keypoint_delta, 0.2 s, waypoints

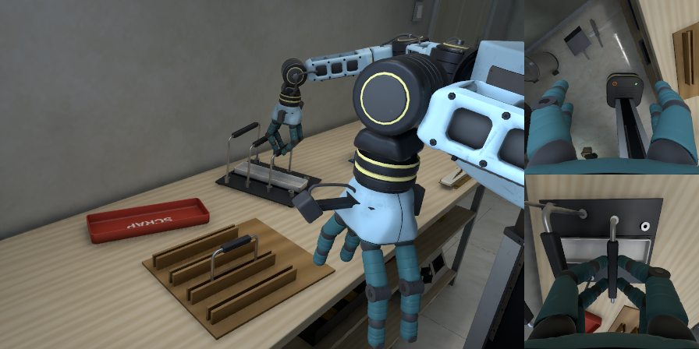R 95 462 1185, -4 100 3, 88 5 -47, 7, tips 18 -10 129, 19 13 131, -19 13 130, -19 -10 129. L 133 311 386, 0 100 0, -31 0 95, 112, tips 19 66 131, 19 -66 131, -19 -66 131, -19 66 131. Base. Camera 585, 3 42 91, 100 -8 0

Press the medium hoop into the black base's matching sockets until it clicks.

R501499499504500497492500503t500508497i500487495m500487495r500511495 L501500499499500501499501501 B500500500
